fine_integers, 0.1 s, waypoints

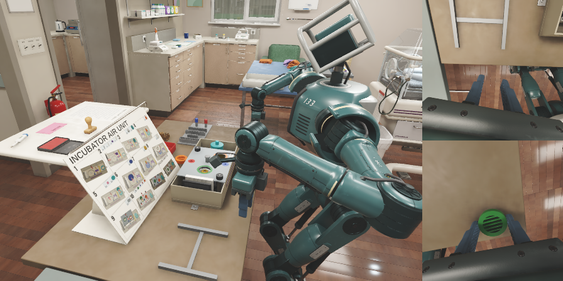R 249 -395 21, 0 0 -100, -15 -99 0, 53. L 328 390 154, -1 -1 -100, -34 -94 1, 33. Base. Camera 377 952 630, 7 -89 -45, -100 -9 2
24856,-39467,2138,-31314,2311,53,5276,32782,38988,15411,30843,-5345,-102,3337,0,0,0

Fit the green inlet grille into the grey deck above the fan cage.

27398,-36272,6985,-31252,2308,-24,4355,32785,38991,15407,30843,-5344,-104,3337,42,-24,-1
